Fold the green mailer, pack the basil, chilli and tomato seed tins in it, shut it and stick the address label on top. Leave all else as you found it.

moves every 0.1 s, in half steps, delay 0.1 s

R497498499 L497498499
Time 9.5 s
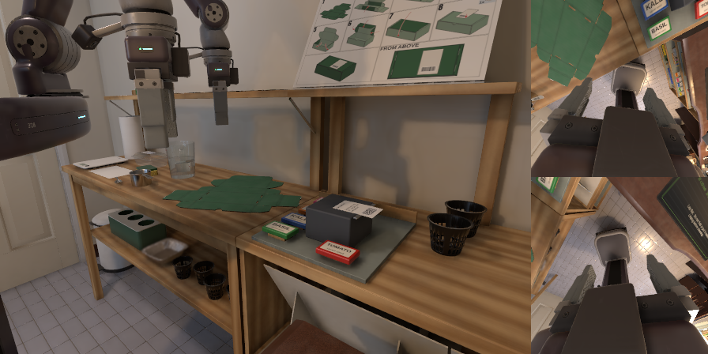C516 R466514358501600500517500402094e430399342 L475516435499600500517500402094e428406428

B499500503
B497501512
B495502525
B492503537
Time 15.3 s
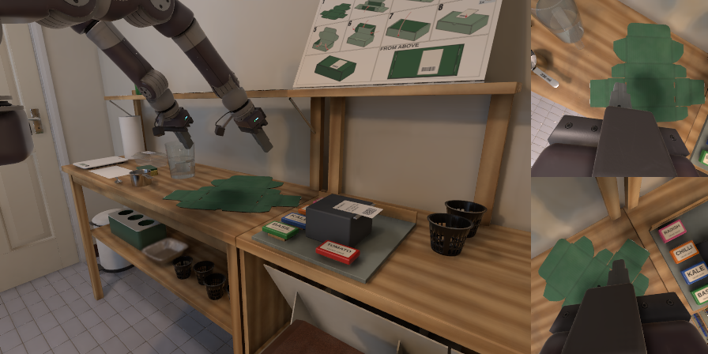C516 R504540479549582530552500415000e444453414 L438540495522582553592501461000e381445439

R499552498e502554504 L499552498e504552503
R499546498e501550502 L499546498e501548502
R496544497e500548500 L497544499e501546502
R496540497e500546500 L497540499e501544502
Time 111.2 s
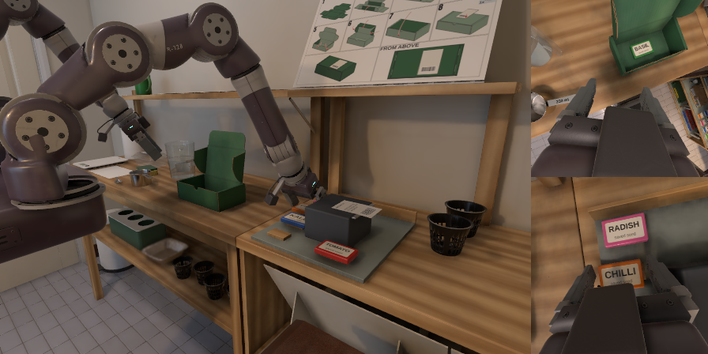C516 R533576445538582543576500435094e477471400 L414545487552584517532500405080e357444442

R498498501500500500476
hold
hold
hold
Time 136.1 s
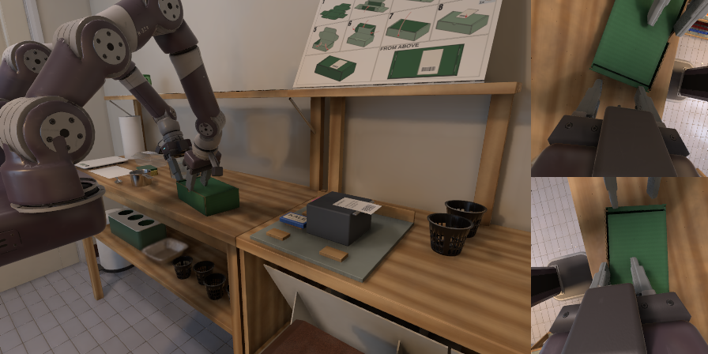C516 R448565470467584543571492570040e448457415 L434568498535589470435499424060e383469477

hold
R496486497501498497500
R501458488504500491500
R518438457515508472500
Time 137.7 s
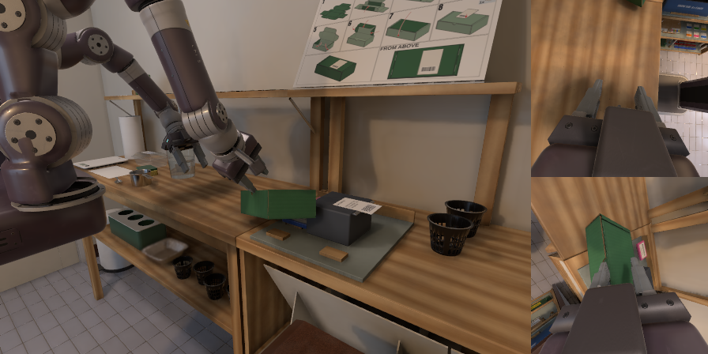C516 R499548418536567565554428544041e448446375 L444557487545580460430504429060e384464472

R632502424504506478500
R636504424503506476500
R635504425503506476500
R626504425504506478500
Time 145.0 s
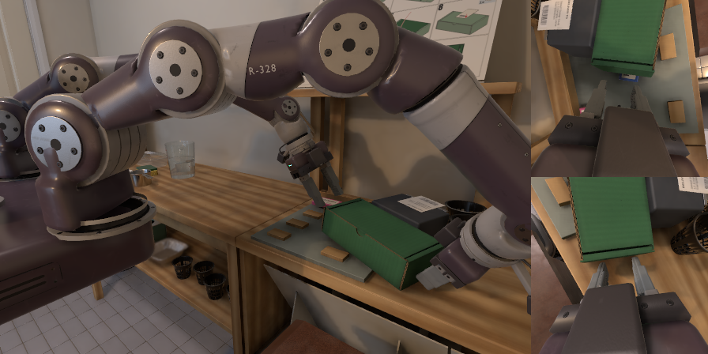C516 R574574363495575566583466545045e522488332 L539561418545587480417533455045e449485418

L503526494
L500508500
hold
L496498500
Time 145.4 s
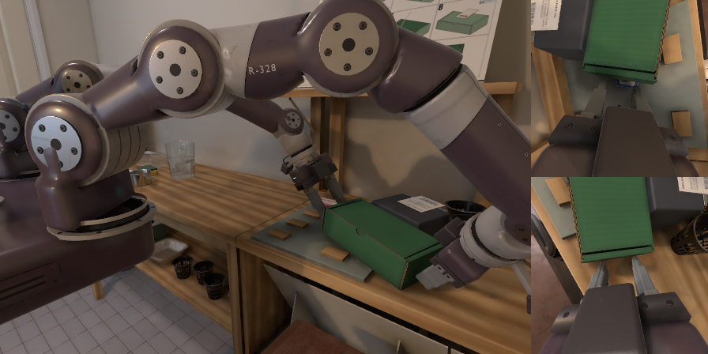C516 R574574363495575566583466545045e522488332 L541568415546587481417534455045e451491417

hold
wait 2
R498498501 L496496500
L495494498
hold
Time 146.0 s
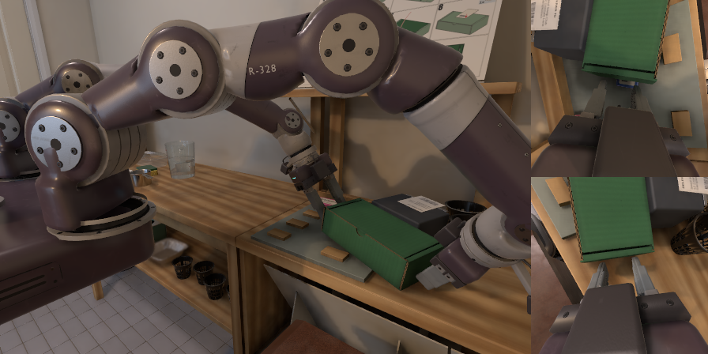C516 R574574363495575566583466545045e522488332 L541568415546587481417534455045e451491417

hold
hold
R498498501 L496498497
R496496505 L497498495
R494496505 L499498494
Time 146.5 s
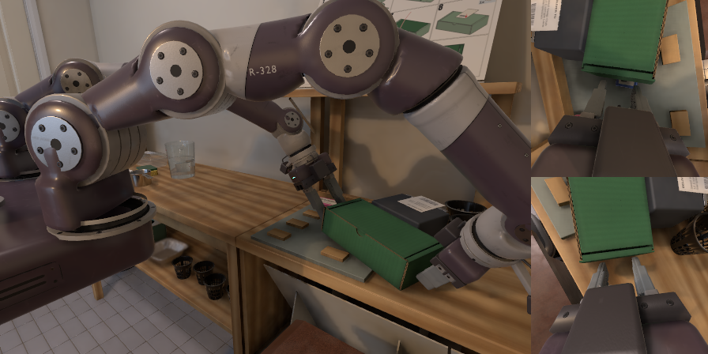C516 R574574363495575566583466545045e522488332 L541568415546587481417534455045e451490416

R494496505 L502498495
R494496505 L502498495
R492496506 L501498493
R492498506 L500498491
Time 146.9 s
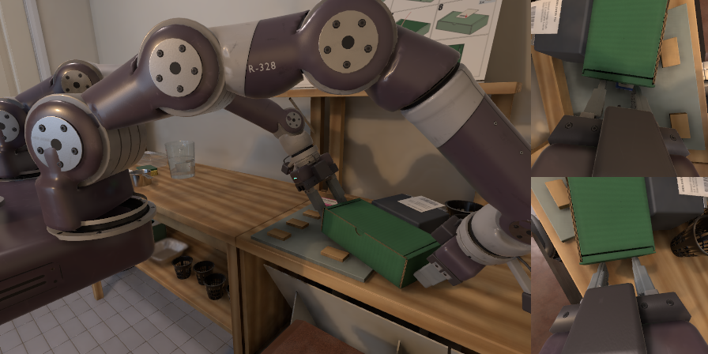C516 R573574365495575566583466545045e522487333 L542568414546587481417534455045e451491416

R493498508
hold
hold
R492500506
hold
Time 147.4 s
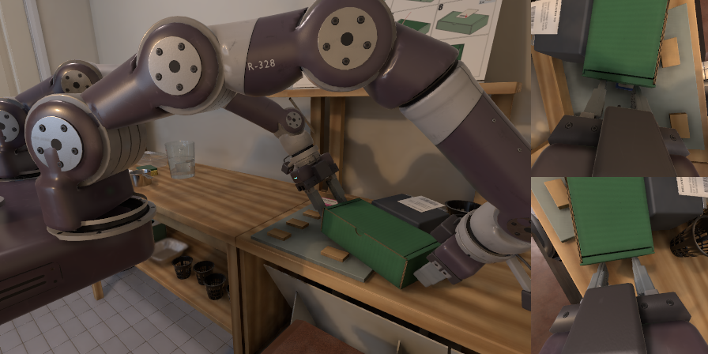C516 R573574365496575566583466545045e522487333 L542568414546587482417534455045e451491416

hold
R492498506
R486490503 L493490490
R479478502500498500500 L486480487
R477466503497498499500 L483476489495500496500
R479458511495496498500 L481476494490498494500
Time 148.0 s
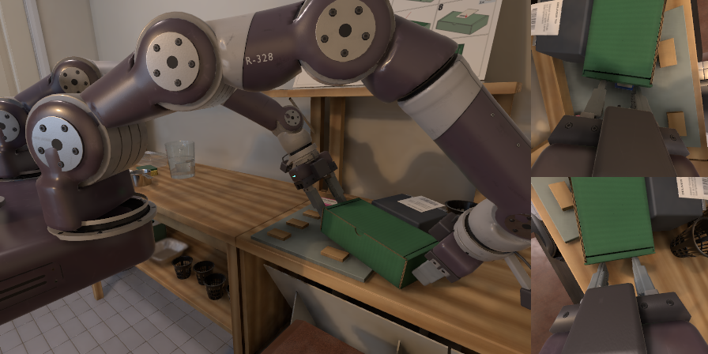C516 R572572364496576565582466545045e521484333 L540566413546587482417534455045e450488415

R482456516494494497500 L481476499490496494500
R485456519494494497500 L481476499490494494500
R487470514497496499500 L489484497491496496500
R489486510500498500500
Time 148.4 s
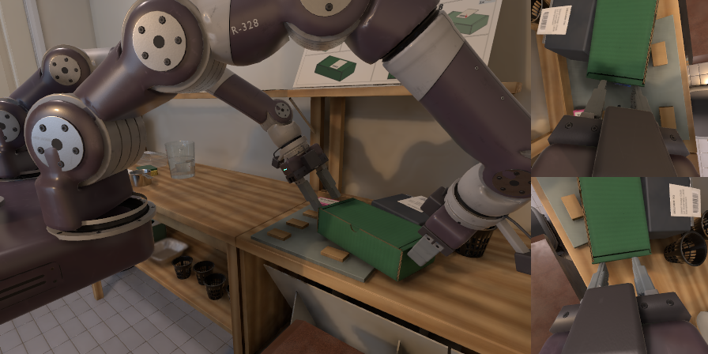C516 R569563365497580561580465550045e517474336 L536561414550584478420535451045e446481416

hold
L502498495
R496500505 L500496496499498498500
R496506505
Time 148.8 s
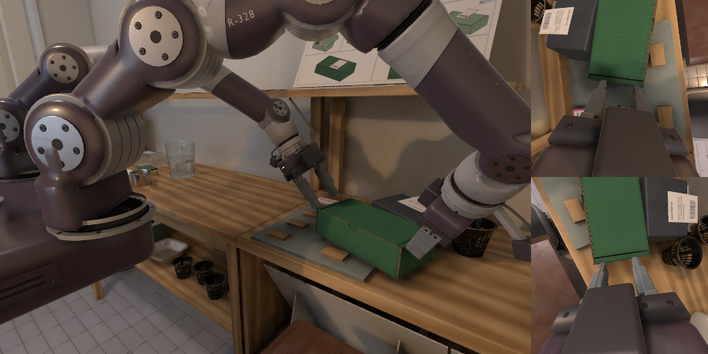C516 R569561366497580560579465551045e516472336 L536560414550583477420534450045e446480417

R496514502
R500518500
R502522499 L501502497
R514532502508500507500 L508510507504498503500
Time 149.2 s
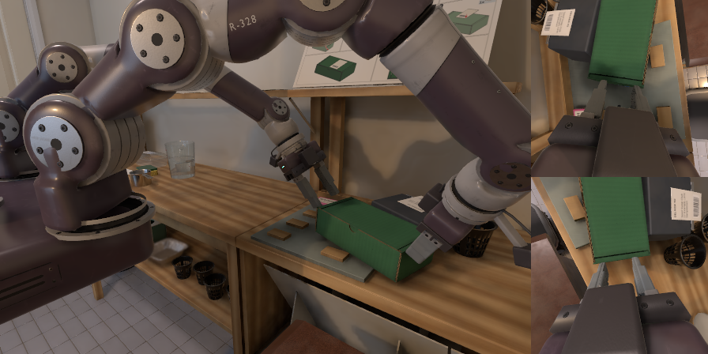C516 R569563365496580560579465551045e517474336 L536560413551583477421534450045e445480417

R528542506515500512500 L516522521511498508500
R524548508512502510500 L516534521513498507500
R508544511 L506538512
R493522508 L496526502
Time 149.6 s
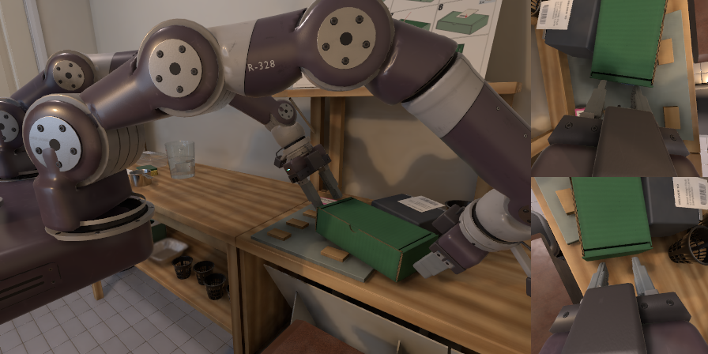C516 R573570366490575565581468549045e523488334 L538563415548586481420534451045e448485417

R488506506 L495512496
R490498507 L498506492
R495498507 L503504492
R495498507 L504500491
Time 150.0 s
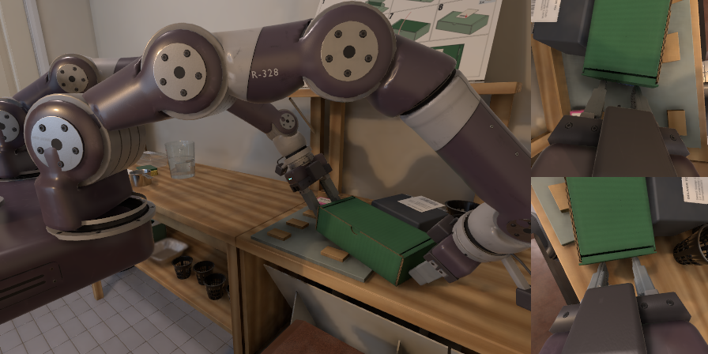C516 R572575368491575566581467548045e523489335 L539568416548586483420534451045e449488416

R491498509 L503498489
R489498510 L503498489
hold
L503498489
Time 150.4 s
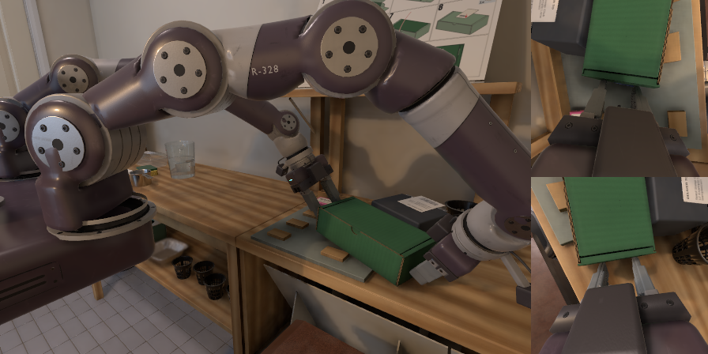C516 R573574368492576565581467549045e523488335 L539569416547587484420534451045e450488416

hold
hold
R488492511 L501494488495500496500
R485484510500498500500 L500490487494498497500
R485480510 L498486488494498497500
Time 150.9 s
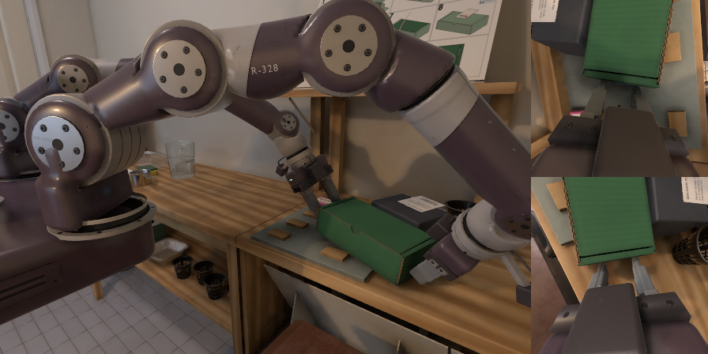C516 R573574368492576565581466549045e522487335 L539569415547586483420535451045e449488416

R486480512500498500500 L497486486493498495500
R485480510498498501500 L497488486493498495500
R485480510498498501500 L498488488493498495500
R486486512 L501490488
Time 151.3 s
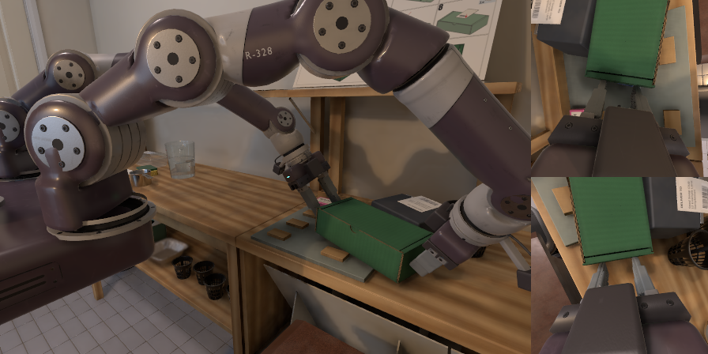C516 R572570367494578562579466551045e521482336 L538566415549585481421534449045e448485416

hold
hold
hold
R491506509504500503540 L501498493496500497460
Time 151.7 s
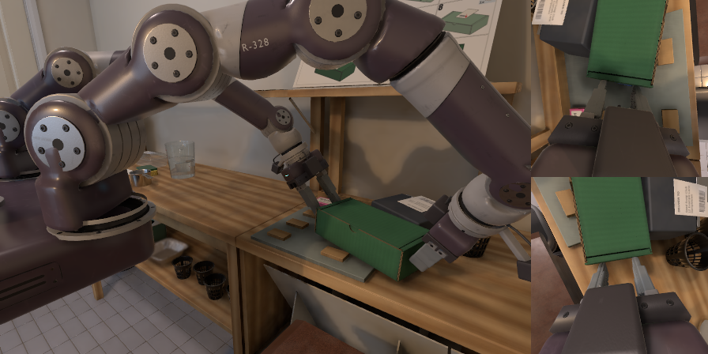C516 R571568367494579561579466551045e520480336 L537565415550585481422534448045e447484416

R494510505504500503540 L498500496496500497460
R497510499504500503540 L496498502498500496467
R504504491503500501513 L495490507
R515492472504498498500 L497468508496500497500
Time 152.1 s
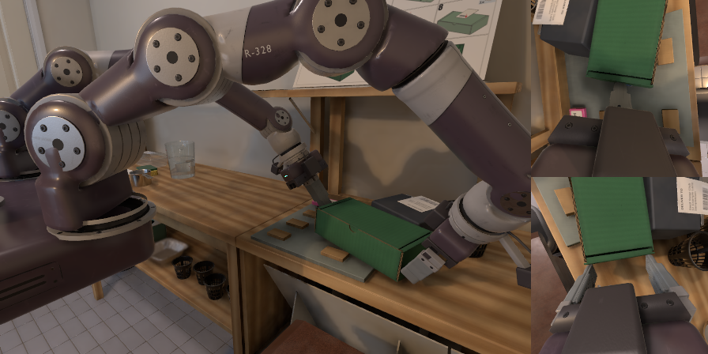C516 R572570367493578562579466551094e521482336 L537565415551584480422535448000e447484417

R518480457508490489500 L505448504493500495500
R501478468521474471500 L513444495493502495500
R479478486534460453500 L521454484494502497500
R464480496540454443500 L529472469
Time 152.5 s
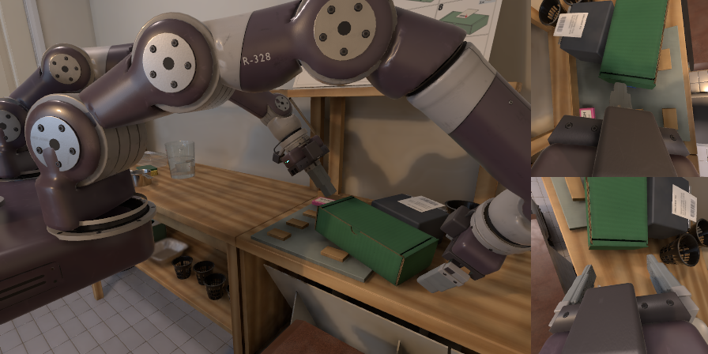C516 R573567360495571570565449557094e521485330 L540556415553581476423535447000e446480418

R459482499542452442500 L531492457
R460482501542452442500 L525508462
R458486502542456446500 L517518476
R468502508550470462500 L506518490
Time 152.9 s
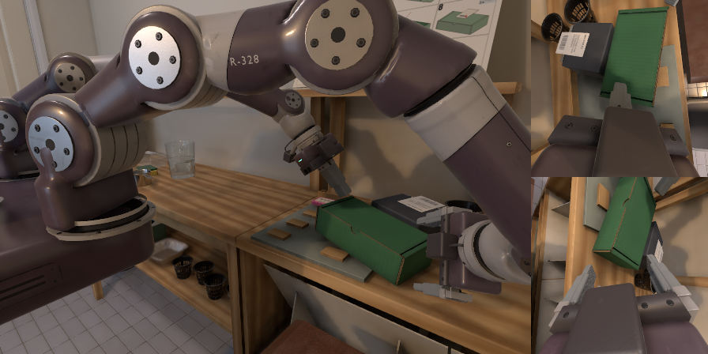C516 R565563360494549587514414550094e519487324 L546555408553581476422534447000e449485414

R481516510554484483500 L498514496
R489516506536494495500 L497512499
L497510499
R495498503503500501500 L496508500
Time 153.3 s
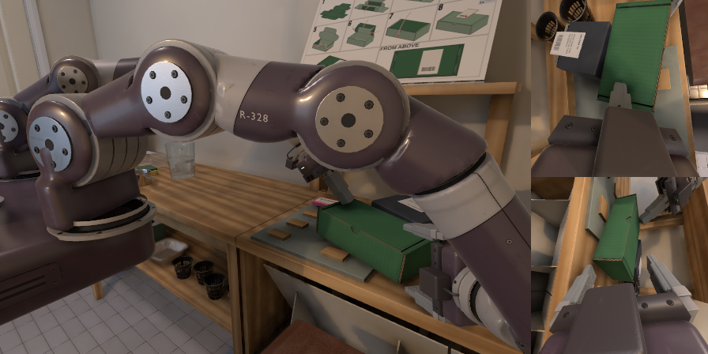C516 R562566361489524597498403523094e521503320 L547559407553581475423535447000e450488414

L496508500
hold
hold
hold
hold
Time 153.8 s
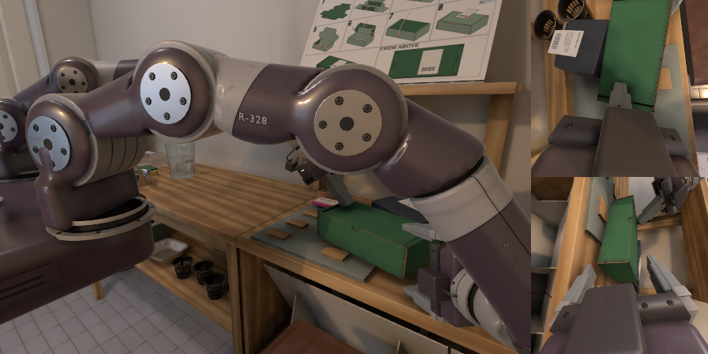C516 R562565362489523597498403523094e522504320 L546560407553581475423535447000e451489414

L497502499
R499498507503500501500
R499500523504502500500
R499502537507502501500
R495500539
R494498539504500500500
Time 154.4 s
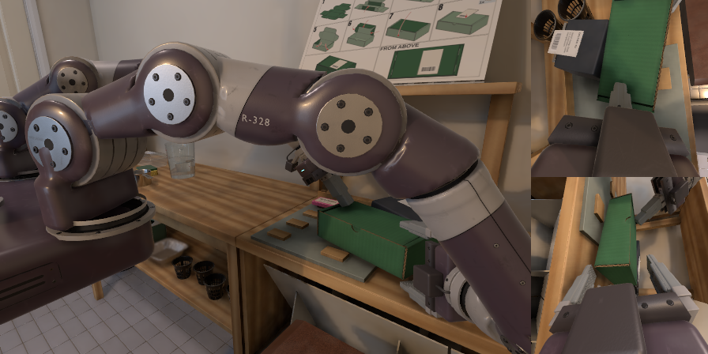C516 R562566366489520597499402520094e522505322 L546560407553581475423535447000e451489414

R493496538504500500500
R494498539504500500500
R495498539
R493496531
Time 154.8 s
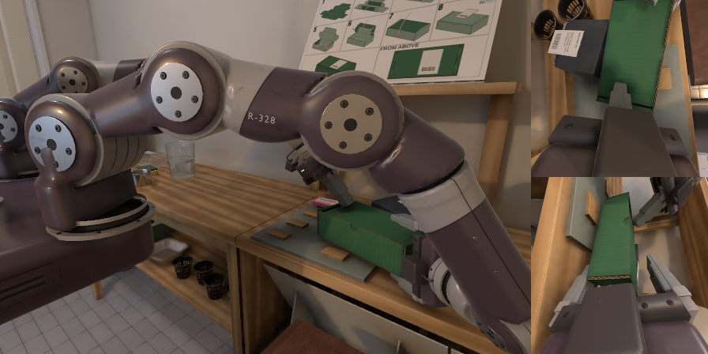C516 R562566375489517598499401517094e523505327 L547560407553581475423535447000e451489414

hold
hold
hold
R499496498504500500464 L497498499
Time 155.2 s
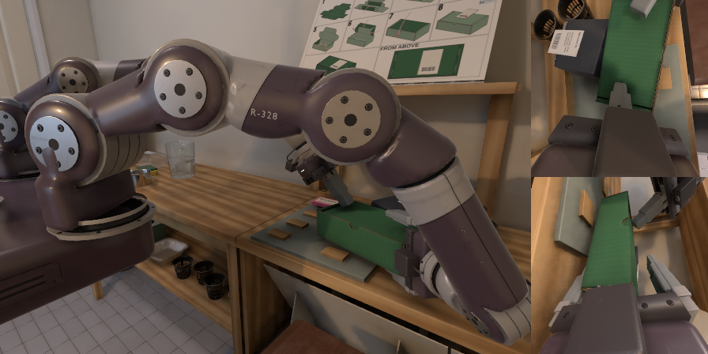C516 R561566379489516598499401516094e523504329 L547560407553581475423535447000e451489414

R498496496510500502500 L497492499
R497496495510500502500 L496482497
R497494495510502502500 L495470498
R498492496510502502500 L486446507
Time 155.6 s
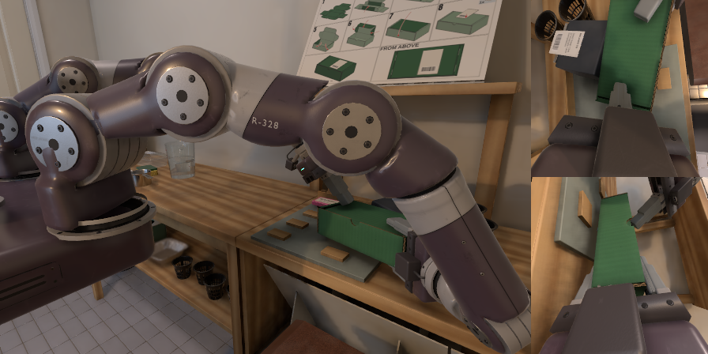C516 R561566378489511599500401511066e523507328 L547559407553581475423535447000e450488414

R496492497509500500500 L470434516
R496486497509500500490 L444438527
R497480495509500500500 L422448536
R493476495509500500500 L424460535
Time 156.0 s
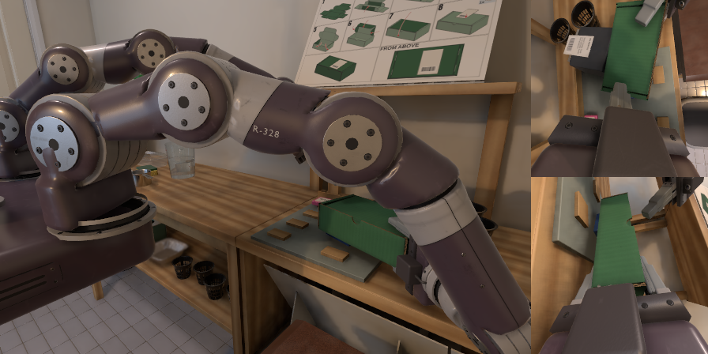C516 R561564377489505599500400505066e523509328 L541547410554581476423535447000e445476415

R490474494507500501500 L438470528
R493482495 L463484515
hold
hold
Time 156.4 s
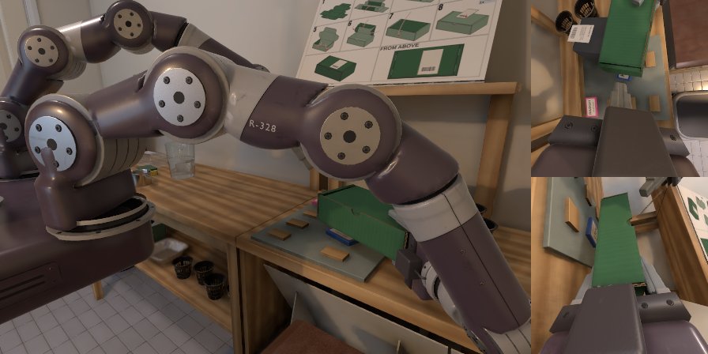C516 R560560376489500599501400501065e523507327 L529540416554580475423535447000e435464417

hold
R477488517502500499505 L473494517
R459478533 L448490534
R443476546 L434488546
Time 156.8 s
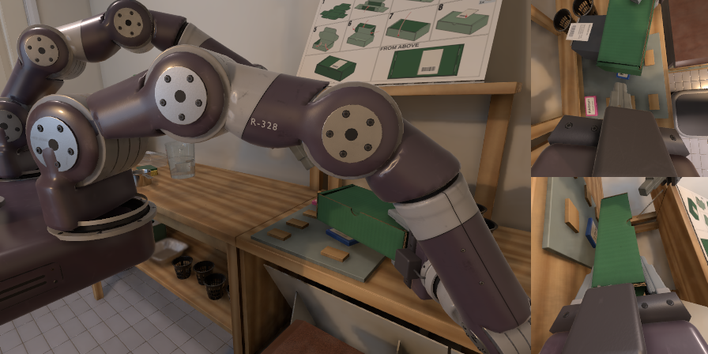C516 R559560377490500599501400500066e523505328 L526540417553581475423535447000e434463418

R435480552 L430488548
R432486556501496502500 L429490550
R429492555501494502500 L429492550
R429496555502494499500 L431494554500498500500
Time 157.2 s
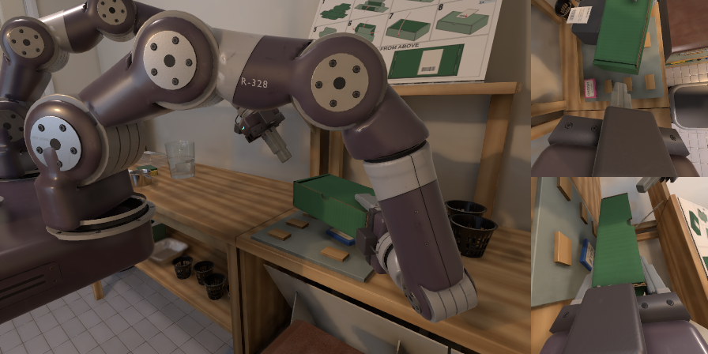C516 R548556387490500599500400501066e521495334 L514538426554581475423535447000e424457422

R429496555 L432496556501496502500
R429494555500496500500 L435500557501496502500
R429496555501494502500 L436504558501496502500
R430498557503494501500 L437506560500494500500
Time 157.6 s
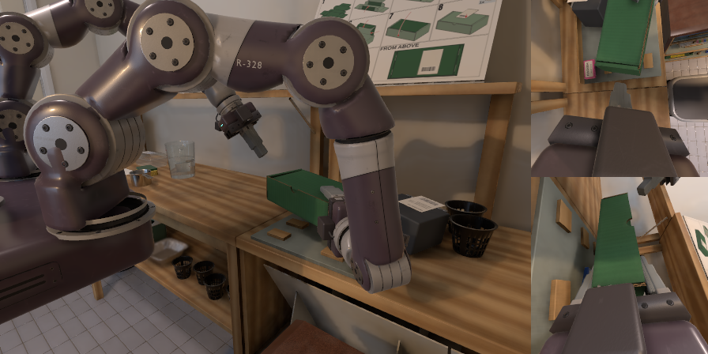C516 R532556401487501599501400501066e518490343 L498537440554581476424535445000e415453426

R432498560502494499500 L438508562500494500500
R433500562500494500500 L436508563501494502500
R435502561500494500500 L438506562501494502500
R435502561500494500500 L438506562501492502500
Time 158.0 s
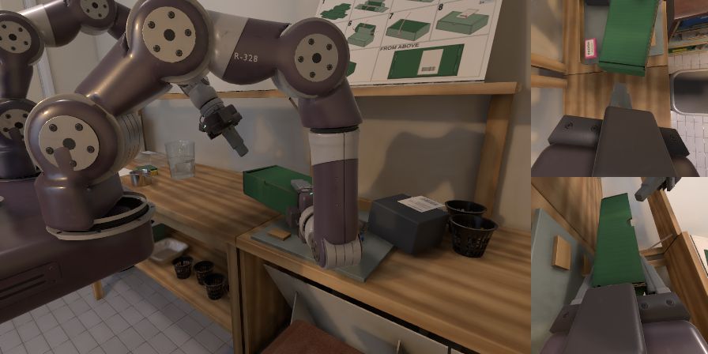C516 R518556414483501599501400501066e515489354 L485539453555581478426535442000e408452430

R435502561500492500500 L438508562500492500500
R438502562500492500500e482500568 L438508562500494500500e488506515
R436502563500494500500 L438506562501494502500
R438504562500494500500 L438506562501494502500
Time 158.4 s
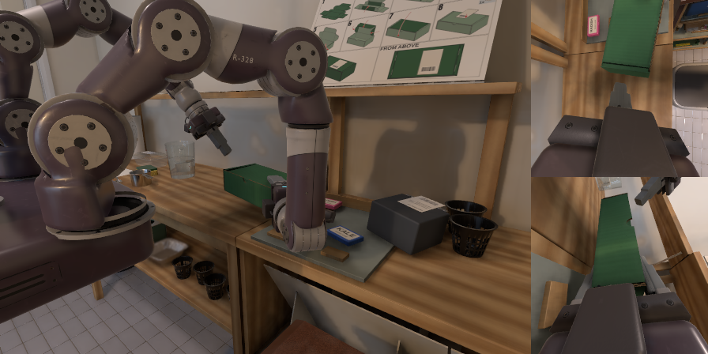C516 R504557428478502598501400502066e511488368 L472541466556580481429535438000e402453435

R438504562500492500500 L437508560500494500500
R438502562500492500500 L438508559502494499500
R438502562500494500500 L439508561503494501500
R439504561499494498500 L439506561501492502500
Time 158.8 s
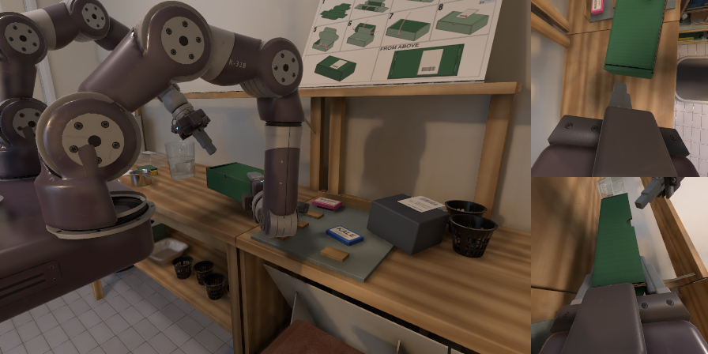C516 R491558442473502596500400503066e503489383 L459542479557580483432535435000e397454441

R438504562499492498500 L442510557501492502500
R439508561497494499500 L466530538
R445516558495496498500 L492550515500496500500
R458526549492496497500 L512552498
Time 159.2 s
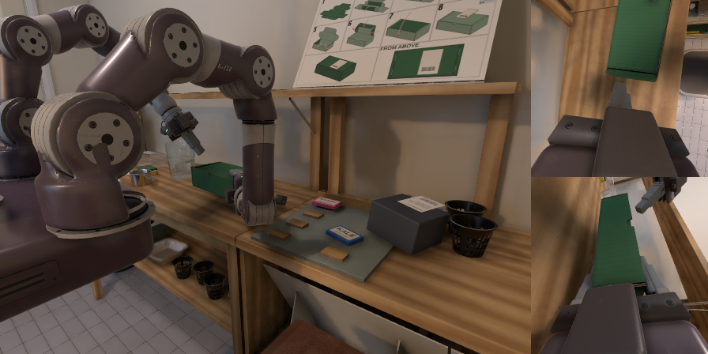C516 R478560456469505595499400505066e492489395 L448546491557581486435535432000e394458448

R472532537489498497500 L523544483
R487528518492500497500 L518524486
R495518503 L505506493e509494504
R499508498 Le505490504
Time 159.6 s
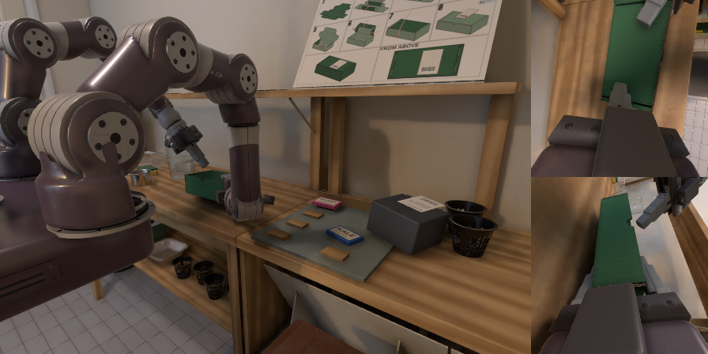C516 R471566465468512594497401511066e485492402 L451555490558581486436534432000e396463450

hold
hold
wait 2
R501498497
R503498496 L502498495
